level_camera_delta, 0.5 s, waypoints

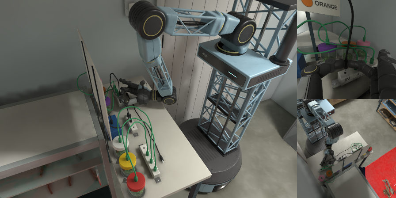R -151 758 872, -99 8 7, 7 -1 100, 5, tips 0 -16 157, 30 101 174, 0 12 160, -30 96 176. Camera 1678, 1 67 74, 100 -1 0

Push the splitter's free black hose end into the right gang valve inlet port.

R500508500502500501495t500515490i500506496m500476483
